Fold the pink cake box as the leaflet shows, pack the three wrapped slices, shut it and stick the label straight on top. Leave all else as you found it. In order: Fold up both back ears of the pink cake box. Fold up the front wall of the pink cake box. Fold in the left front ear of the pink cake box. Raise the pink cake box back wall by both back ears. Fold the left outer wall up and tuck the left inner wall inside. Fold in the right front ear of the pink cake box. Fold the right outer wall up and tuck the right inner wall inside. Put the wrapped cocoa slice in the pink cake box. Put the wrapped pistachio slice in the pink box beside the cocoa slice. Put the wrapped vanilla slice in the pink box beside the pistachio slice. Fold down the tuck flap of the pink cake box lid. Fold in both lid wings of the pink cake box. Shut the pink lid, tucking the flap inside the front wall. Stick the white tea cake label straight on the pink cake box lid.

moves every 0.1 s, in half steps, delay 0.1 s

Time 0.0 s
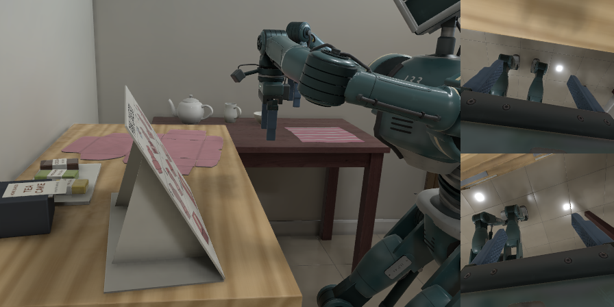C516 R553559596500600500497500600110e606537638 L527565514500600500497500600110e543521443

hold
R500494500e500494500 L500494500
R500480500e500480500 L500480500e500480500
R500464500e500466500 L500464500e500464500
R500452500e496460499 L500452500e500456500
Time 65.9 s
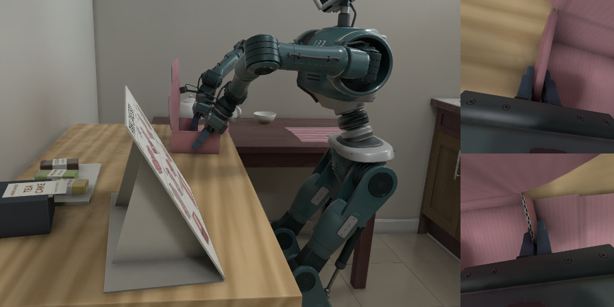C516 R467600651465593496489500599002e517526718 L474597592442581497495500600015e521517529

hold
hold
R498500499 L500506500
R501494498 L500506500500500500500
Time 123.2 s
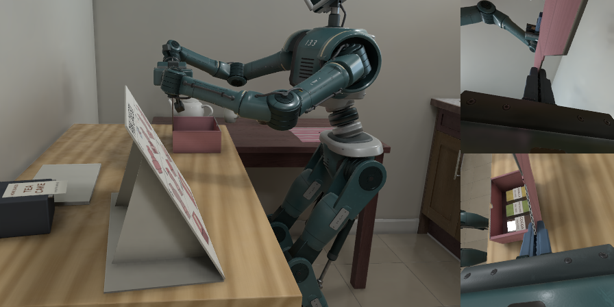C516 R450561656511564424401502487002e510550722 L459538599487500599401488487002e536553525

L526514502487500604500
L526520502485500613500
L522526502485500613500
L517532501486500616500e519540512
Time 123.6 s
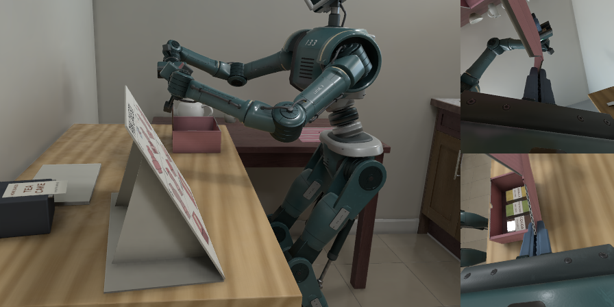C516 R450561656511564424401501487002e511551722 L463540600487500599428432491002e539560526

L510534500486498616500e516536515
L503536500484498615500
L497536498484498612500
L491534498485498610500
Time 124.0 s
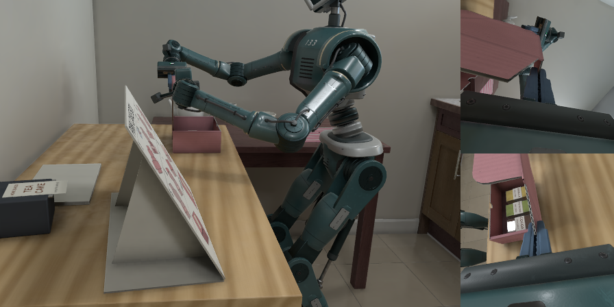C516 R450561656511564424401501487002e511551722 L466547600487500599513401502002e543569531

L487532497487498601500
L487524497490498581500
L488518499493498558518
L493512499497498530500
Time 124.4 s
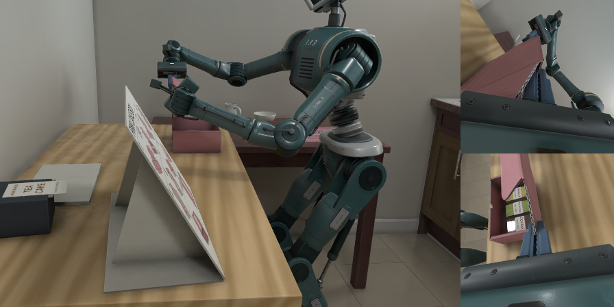C516 R450561656511564424401501487002e511551722 L463551600487500599571431509003e541572537

hold
L498506499500500500500
L501504496500500497500
L506500479502500481500e507492478
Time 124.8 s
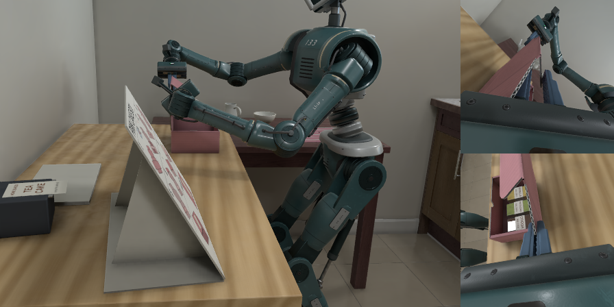C516 R450561656511564424401502487002e511550722 L463552600487500599577437510020e542573537

L510498457503500467506
L511498430501500483500
L508504415497502510510
L503502424485506529500
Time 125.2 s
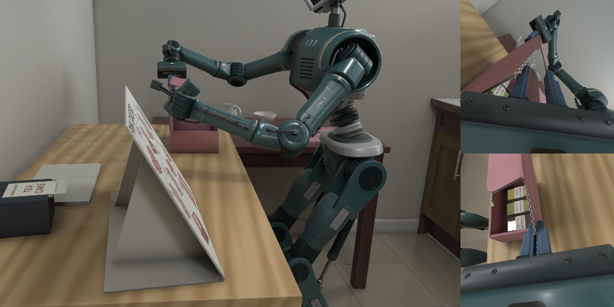C516 R450561656511564424401502487002e510551722 L465552589487500599569429510030e545571530

L499500446470512535500
L496496466456516540500
L492498481448518541500
L491496485444518543500
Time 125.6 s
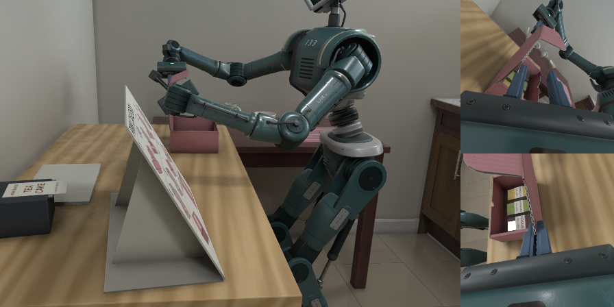C516 R450561656511564424401502487002e510551722 L465552579492517598584449516034e541564528

L488496483443518544500
L488496480443520544500
L486496482446518539500
L491496488468510525500
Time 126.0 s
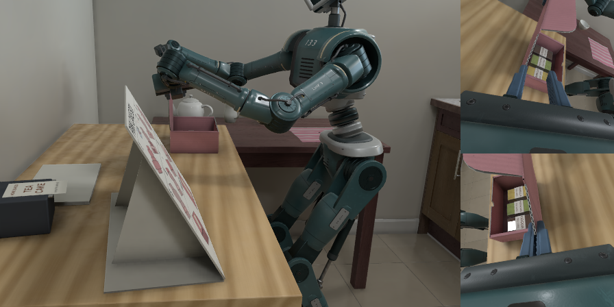C516 R450561656511564424401502487002e510551722 L462551575494553584598485517034e534551526

L497498495488504509500
hold
hold
hold
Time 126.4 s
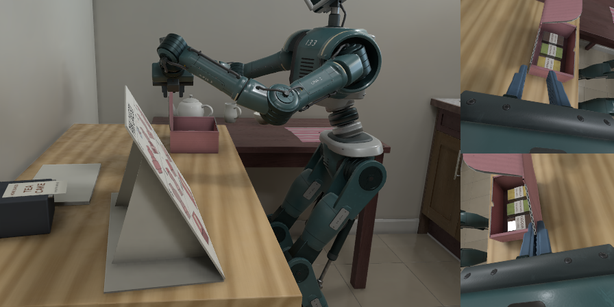C516 R450561656511564424401502487002e510551722 L461551573491565576599498513034e533548525

hold
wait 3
L494520523500502500490
L487540546500504500500
L483550555500504500500
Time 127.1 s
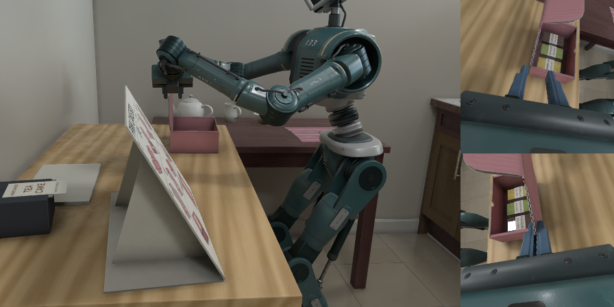C516 R450561656511564424401502487002e511550722 L460554577492564576599498512024e532549528

L485550555500504500476
R498500496 L489532534e493510515
Le497496500
L500498500499500502500
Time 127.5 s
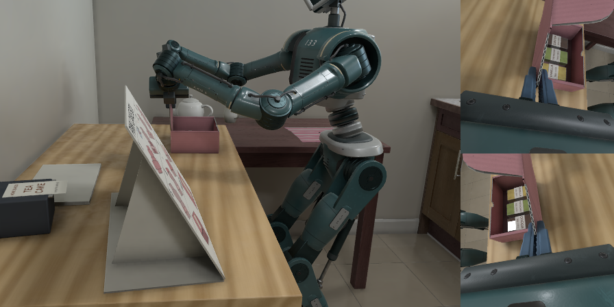C516 R450561656511564424401502487002e510550722 L457561585493564577599498510003e530552531

R500500500502504501500 L501498498499498502500
R506502499502520501500 L503500500498486499500
R510500500502538501500 L507500501498468499500
R516500499503554502500 L515498504497448500500
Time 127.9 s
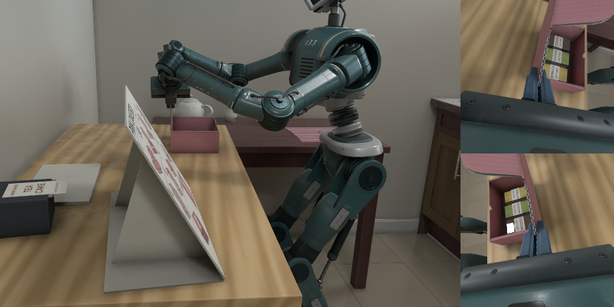C516 R450561656500564423400502501002e515553727 L458561585485564575598499521002e534554528

R520500498503566502500 L519498505497434500500
R523500493504574501500 L521498509497426498500
R523500490503578500500 L520498510497422498500
R520502488503578500500 L519500515497422498500
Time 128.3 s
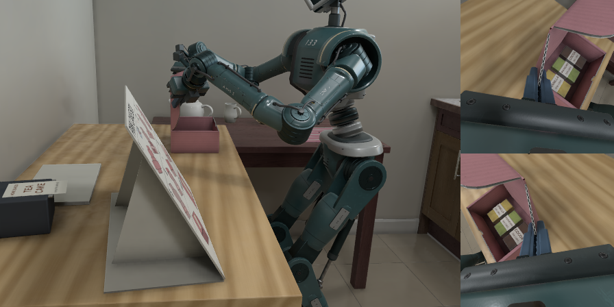C516 R454561654466564431411501545002e524556736 L462561587453564561579499562002e544559521

R519502485504578501500 L516502518497422498500e492518519
R516502482503578502500 L513502523498422499500
R514504483502576504500 L510504523499424502500
R511506483499570504500 L508504522500430503500
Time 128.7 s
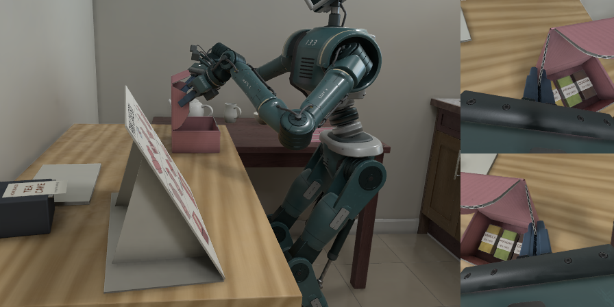C516 R459561651433564462450500587002e525558736 L465561591426563525532501595002e545563523

R511506483498562509500 L510504520501438506500
R511508486496552515500 L512508517501448511500
R515512491494540521500 L515510514501460518500
R521516496495526529500 L521516509501476528500
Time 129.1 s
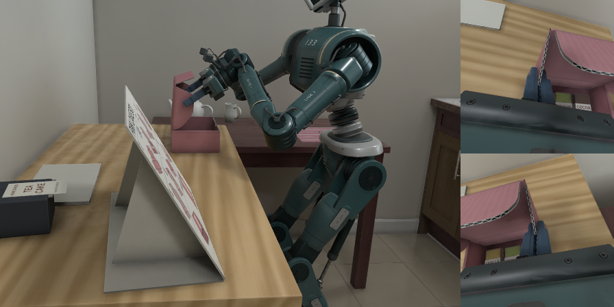C516 R462562648418556492491501600002e517565719 L468562595417555491489500599002e536568538

R526520500496512538500 L526520505499490534500
R528526504497504543500 L529526502498496542500e544528476
R528528504498502544500e543524533 L529530502497498543500
R523528506501500544500 L526532500495502542500
